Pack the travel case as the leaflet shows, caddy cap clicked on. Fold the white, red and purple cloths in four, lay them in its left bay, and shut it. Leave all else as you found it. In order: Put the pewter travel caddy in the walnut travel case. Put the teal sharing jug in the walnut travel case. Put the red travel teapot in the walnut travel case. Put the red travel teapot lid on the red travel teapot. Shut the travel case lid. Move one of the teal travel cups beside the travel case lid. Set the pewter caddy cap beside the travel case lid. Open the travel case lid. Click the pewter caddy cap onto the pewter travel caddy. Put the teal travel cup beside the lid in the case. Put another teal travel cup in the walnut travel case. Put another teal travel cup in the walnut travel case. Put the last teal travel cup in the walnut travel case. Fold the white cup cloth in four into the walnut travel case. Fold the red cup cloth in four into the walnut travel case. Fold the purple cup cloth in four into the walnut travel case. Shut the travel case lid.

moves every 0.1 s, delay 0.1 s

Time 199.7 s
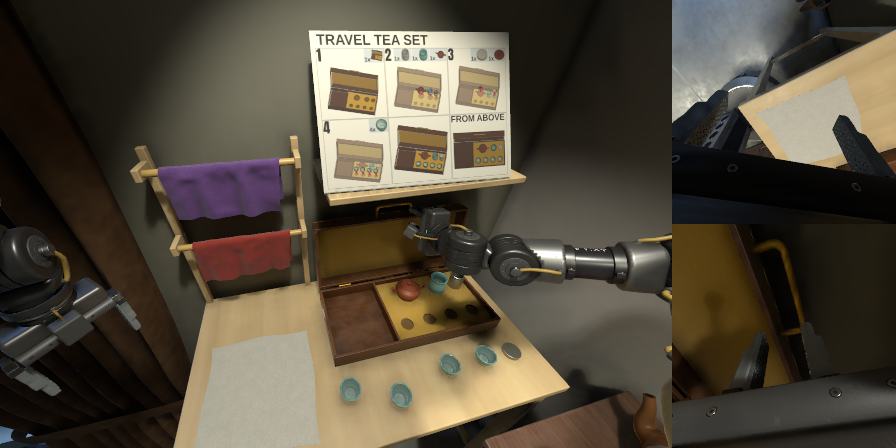C535 R553596396479526594502404527042e632562312 L398606305500600500545500589110e361514260 E486535

R516516476487503506500
R516516475487503506500
R517516476487503506500
R519517479487505507500
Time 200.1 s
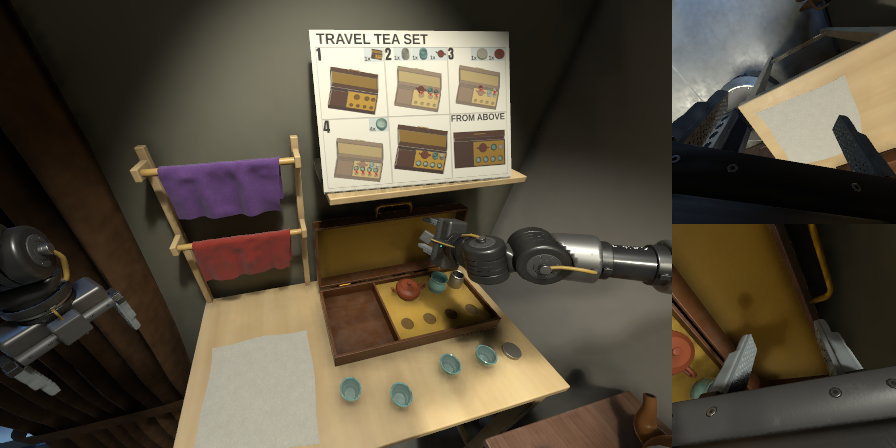C535 R560602386479541589512411543062e638557306 L398605305500600500545500589110e362514260 E486535

R519516483489508507500
R520517485489509508500
R519517485490509508500
R520517484489509508500
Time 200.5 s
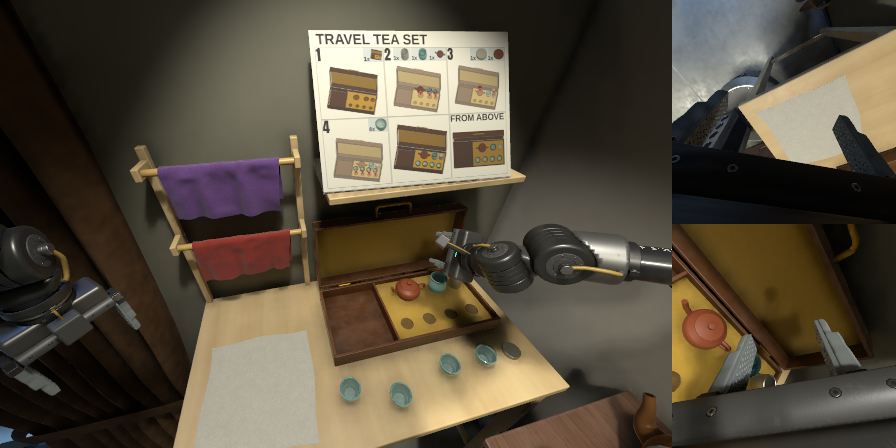C535 R567609378483552583525421555062e641556301 L398605305500600500545500589110e361514260 E486535

R519516484490509508500
R520516485490510509500
R519516485490509508500
R519516485489509508500
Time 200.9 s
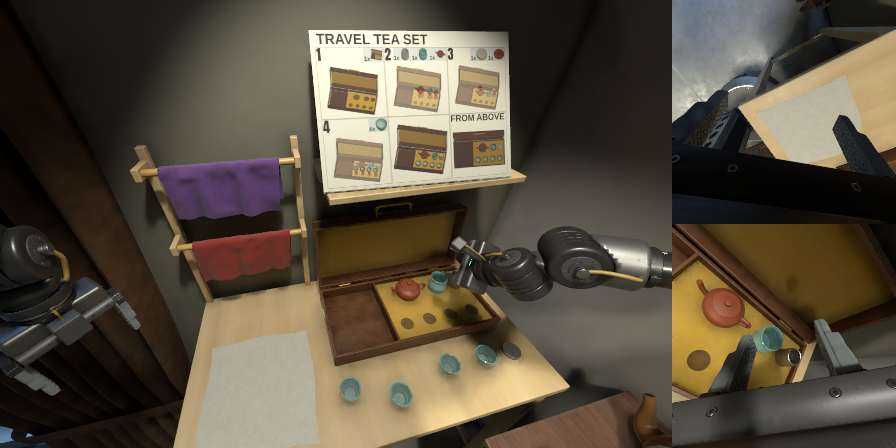C535 R575616372486562577542433561062e644556296 L398605305500600500545500589110e361514260 E486535

R519516484490509508500
R519516484490510508500
R519516484490509508500
R519515484490509508500
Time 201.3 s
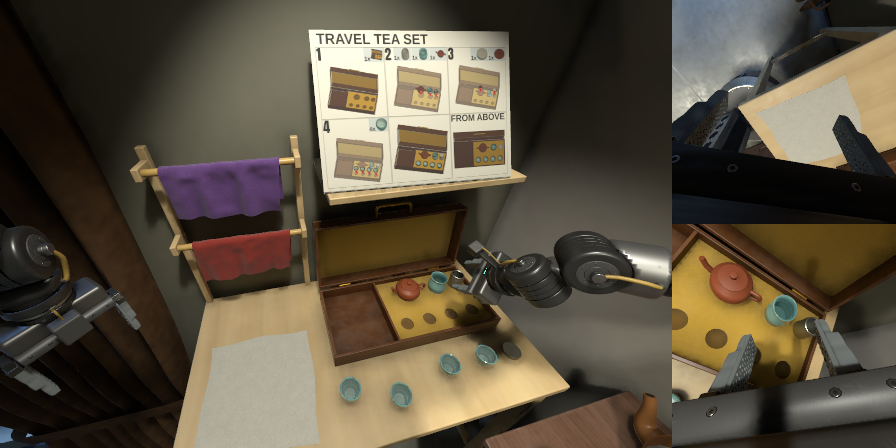C535 R583623366488571569557448563062e647556290 L398605305500600500545500589110e361514260 E486535

R519516483489509508500
R519516484489509509500
R519516484490509508500
R520516483491510507500
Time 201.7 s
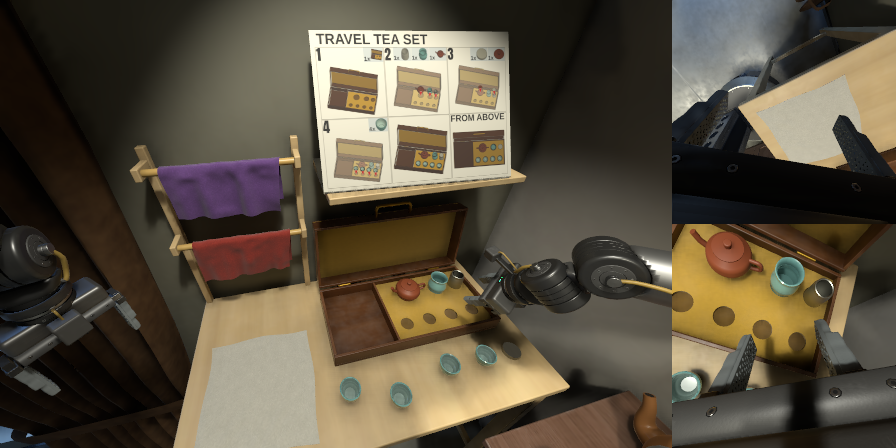C535 R591629359487579559571465562062e650556284 L398605305500600500545500589110e361514260 E486535

R521517483492511505500
R522518482493511504500
R521518482493511504500
R521518482492511505500
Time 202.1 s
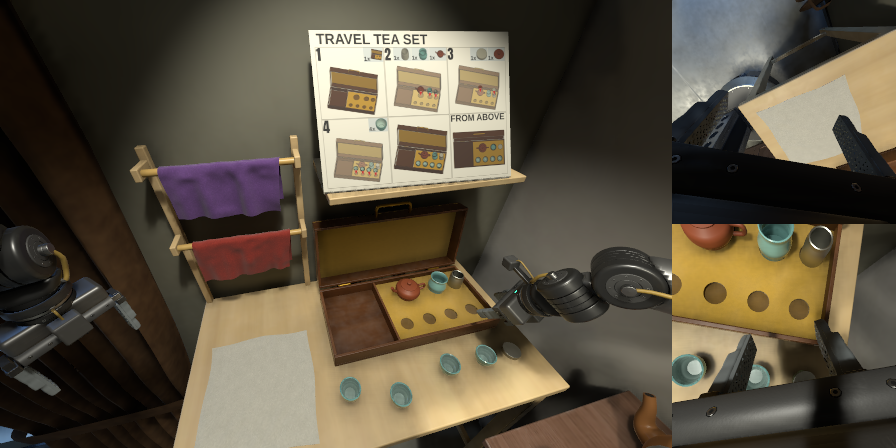C535 R600636352489585552582478553062e652557277 L398605305500600500545500589110e361514260 E486535

R522517482492511505500
R522517482493511504500e503503485
R522518482493511504500e503503486
R521518483492511504500e503503489
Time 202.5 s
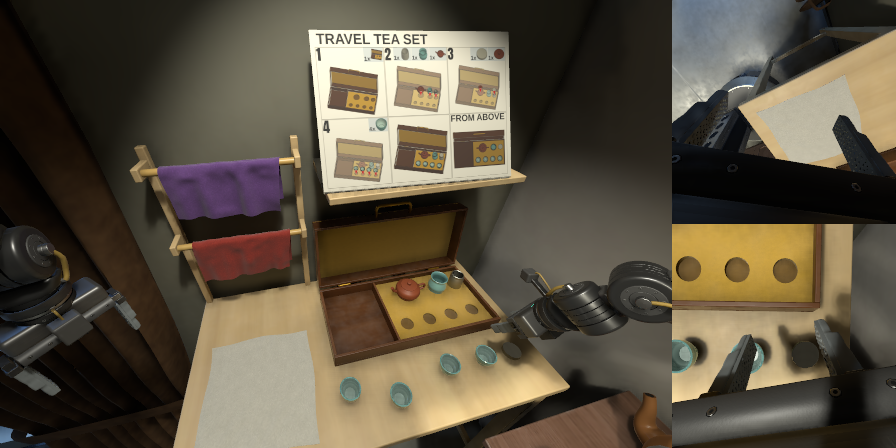C535 R609643345491589544590489542062e654557271 L398605305500600500545500589110e361514260 E486535

R520517483492511504500
R515517487495509503500
R510518491498506502500
R507518494500505502500
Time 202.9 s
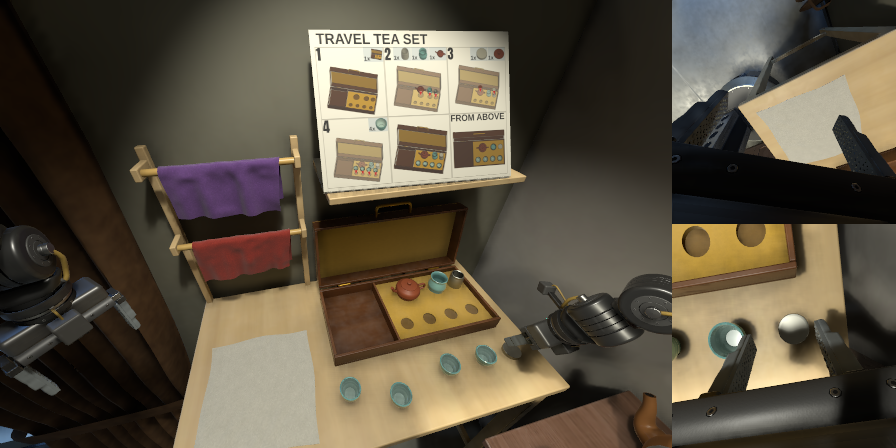C535 R616651338492593537596497528062e654558268 L398605305500600500545500589110e361514260 E486535

R506516496500504502500
R504511497
hold
R500500499500500500500
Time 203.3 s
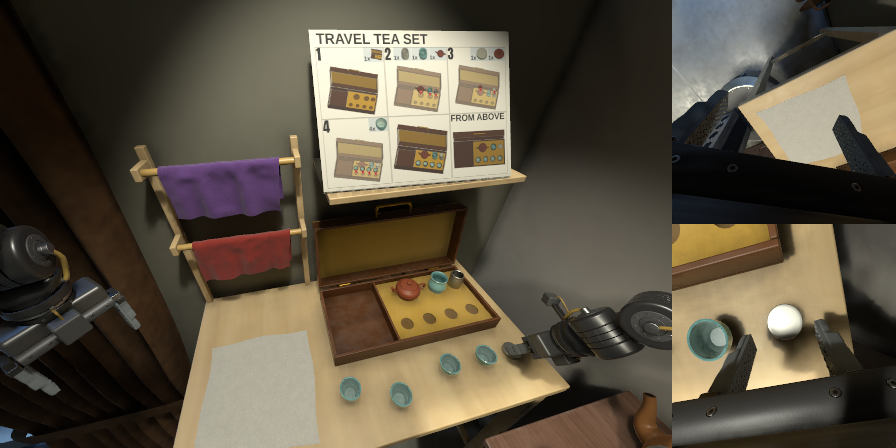C535 R619657336491593537597500523062e654558268 L398605305500600500545500589110e361514260 E486535

hold
hold
R500506503
R499512506
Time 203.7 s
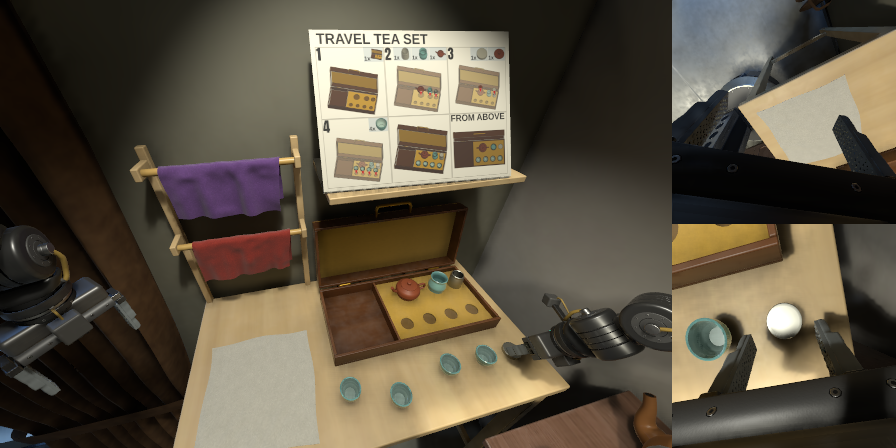C535 R619657336491593537597500523062e655558268 L398605305500600500545500589110e361514260 E486535

R498515507
R499514507
R499511505
R500509502
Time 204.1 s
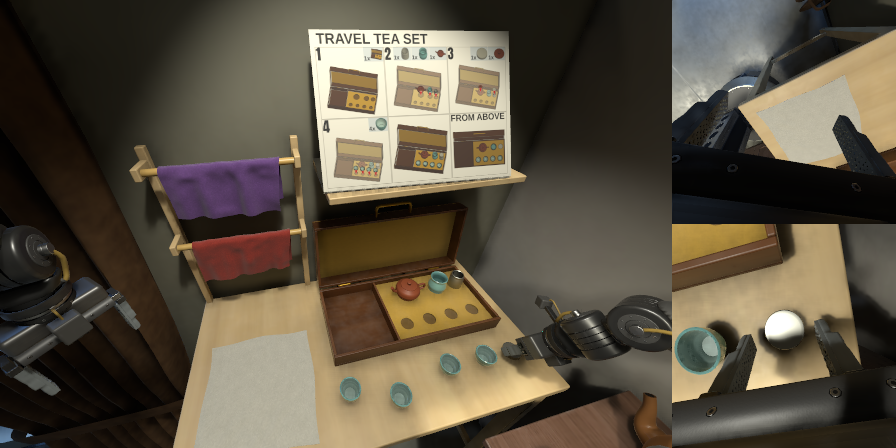C535 R619662339491593537597500523062e653559273 L398605305500600500545500589110e361514260 E486535

R499507502
R500506502
R500504501
hold
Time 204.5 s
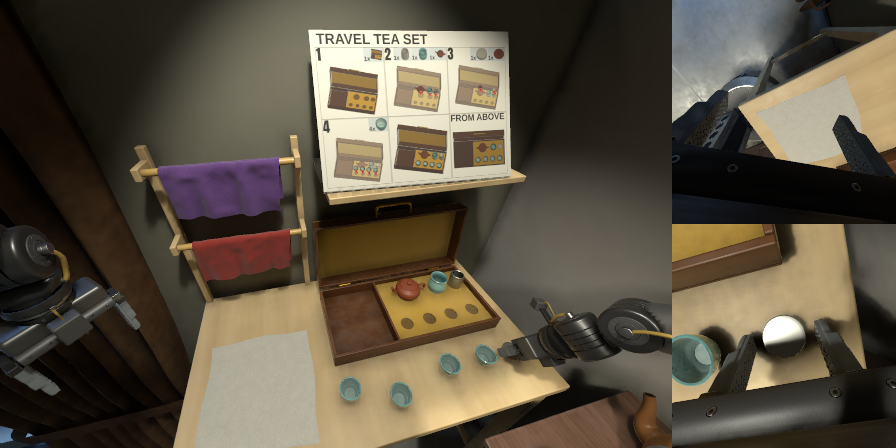C535 R618666340491593537597500523062e652559277 L398605305500600500545500589110e361514260 E486535

hold
hold
R500500500500500500494
hold
hold
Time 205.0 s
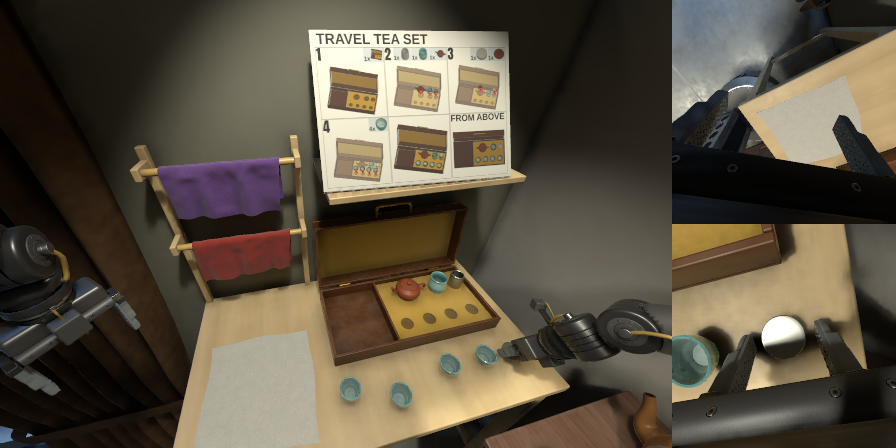C535 R619666340491593537597500523062e652559277 L398605305500600500545500589110e361514260 E486535

R500499500500500500494
hold
R499499500500500500494
hold
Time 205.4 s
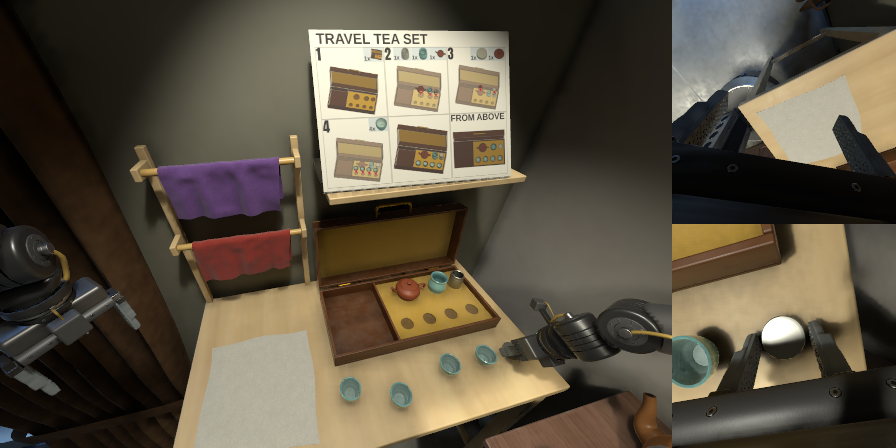C535 R618666340491593537597500523045e652559277 L398605305500600500545500589110e361514260 E486535

R500500500500500500494
hold
R500500500500500500494
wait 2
R500492500
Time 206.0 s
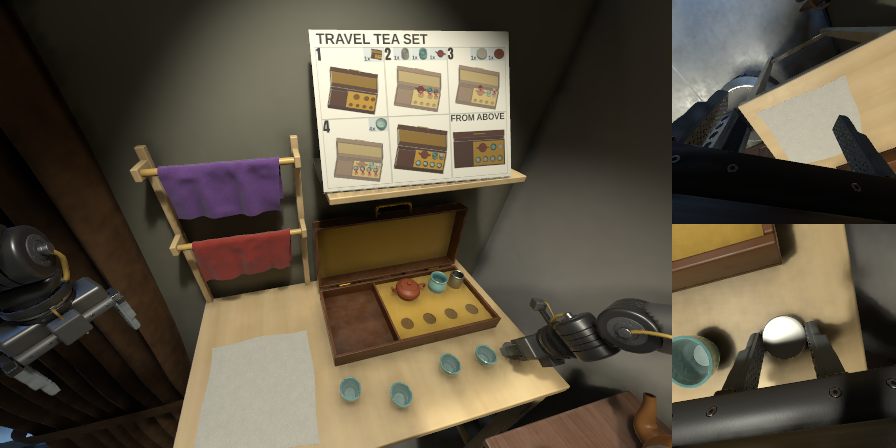C535 R618666340491593536597500523044e652559277 L398605305500600500545500589110e361514260 E486535

R500483501
R500478501
R499478503
R494477512
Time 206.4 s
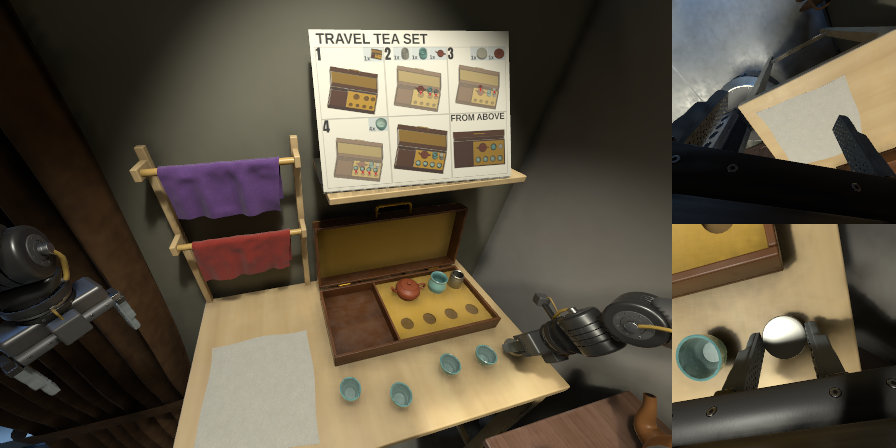C535 R618661340491593537597500523044e653559274 L398605305500600500545500589110e361514260 E486535

R489476522
R486475528
R486477529
R485482531
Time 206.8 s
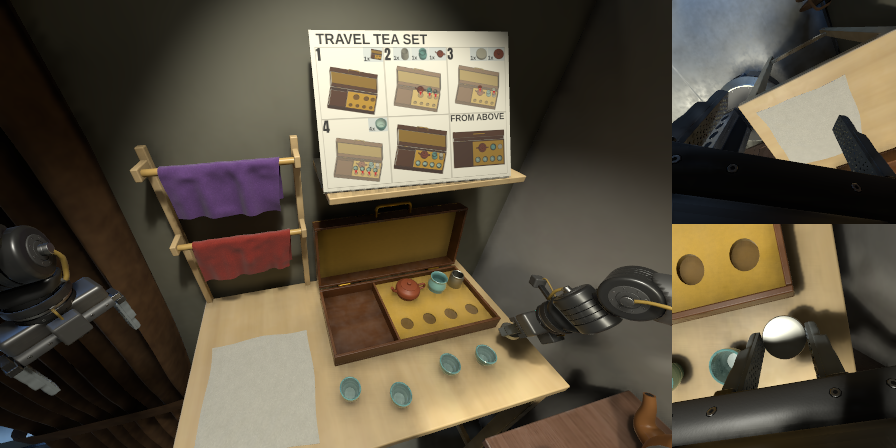C535 R615651347491593537597500523044e652558277 L398605305500600500545500589110e361514260 E486535

R485490532
R484494535
R485495535
R485495535
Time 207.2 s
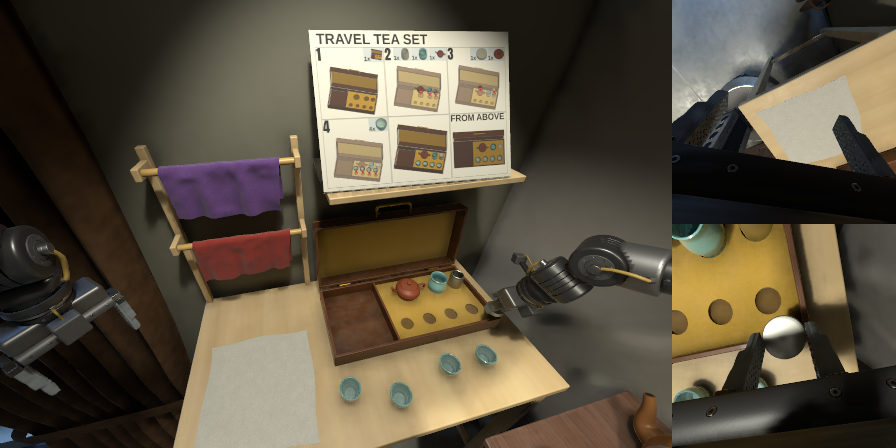C535 R609646361491593536597500523044e648557289 L398605305500600500545500589110e361514260 E486535

R485495532
R490496520
hold
hold
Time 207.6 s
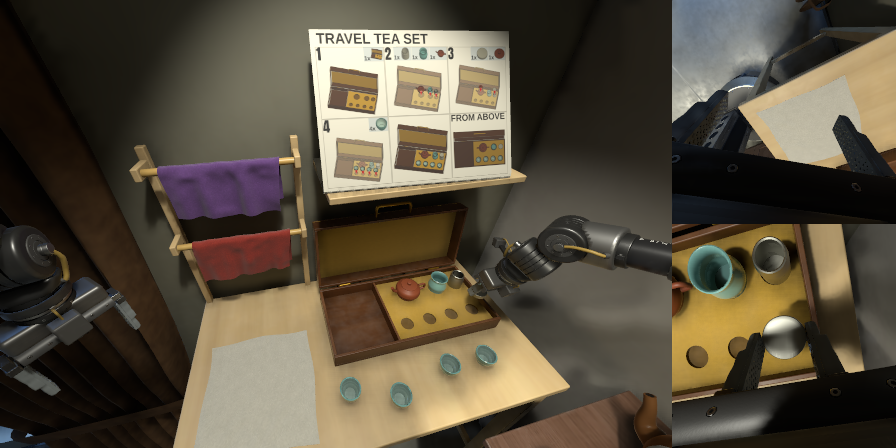C535 R603644373491593536597500523044e642557300 L398605305500600500545500589110e362514260 E486535

R501500499
hold
hold
hold
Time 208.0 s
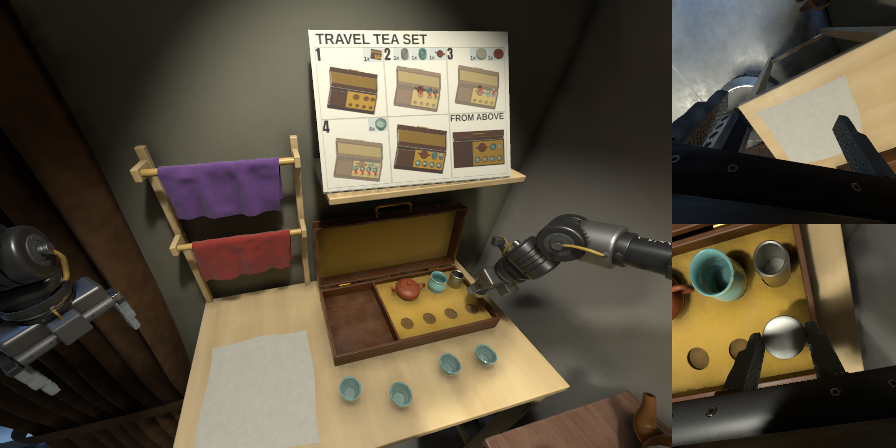C535 R603644373491593537597500523044e641557301 L398605305500600500545500589110e361514260 E486535

R500500500
R500500500
hold
hold
R497500512
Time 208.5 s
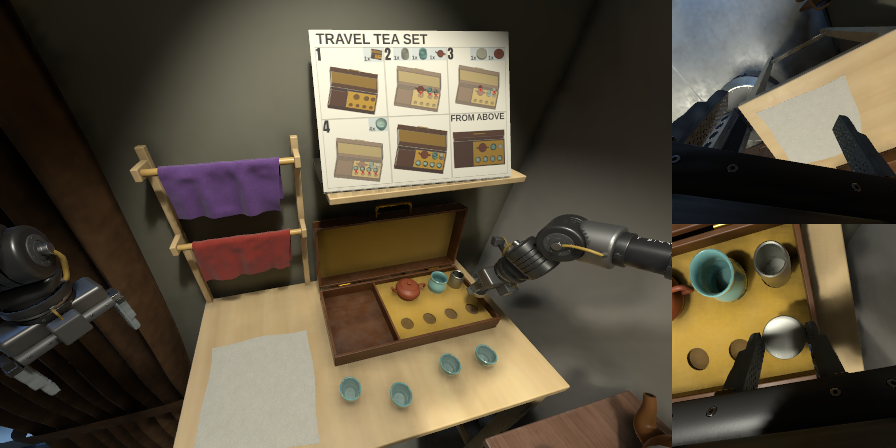C535 R603644373491593536597500523044e641557301 L398605305500600500545500589110e361514260 E486535

R495501523
R494502529
R494502529
R494501528e482500523
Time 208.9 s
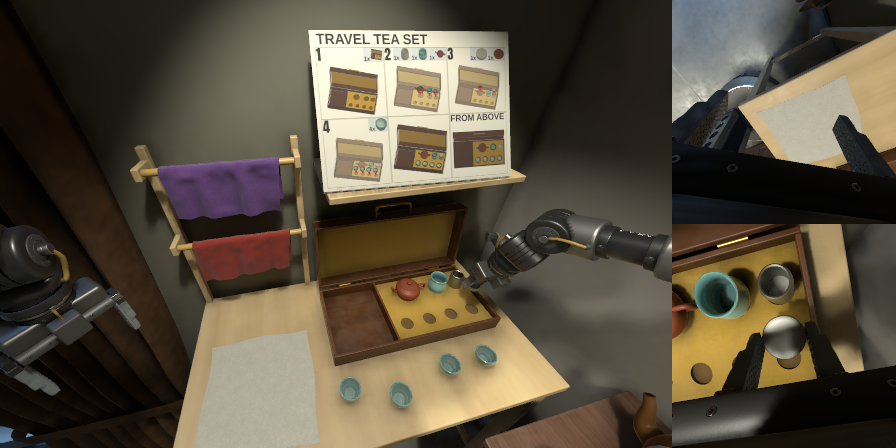C535 R601644381491593536597500523044e637558306 L398605305500600500545500589110e361514260 E486535

R494501526e482498522
R495501520
R497500514
R498500510
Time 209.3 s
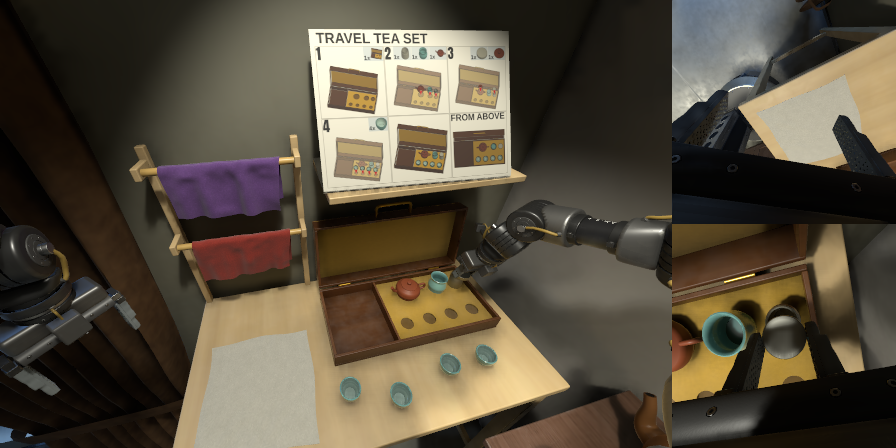C535 R599645391491593536597500523044e630557315 L398605305500600500545500589110e361514260 E486535

R499501508
hold
R499500502
hold
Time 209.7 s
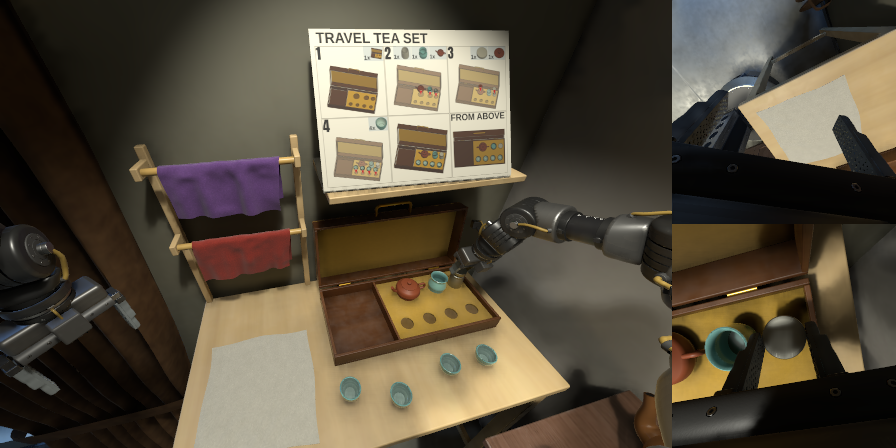C535 R598645394491593536597500523044e628558317 L398605305500600500545500589110e361514260 E486535

hold
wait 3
R501499499
hold
hold
